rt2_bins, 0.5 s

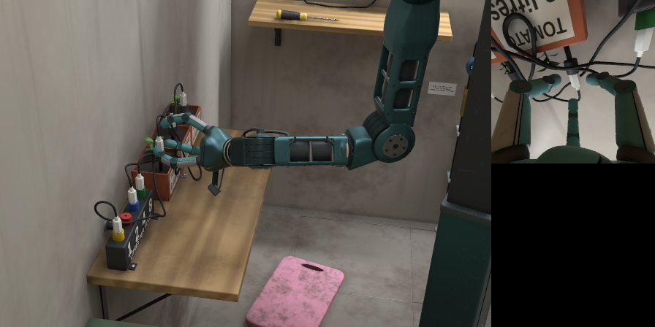R 525 165 139, 98 18 0, -13 71 69, 48, tips 0 -31 152, 28 16 152, -29 17 152. Base. Camera -303 1299 955, 41 -74 -53, -87 -49 2

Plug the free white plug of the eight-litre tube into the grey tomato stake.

0 60 107 156 123 157 128 177 128 128 128 126 126 128 128 128 128 128 128 128
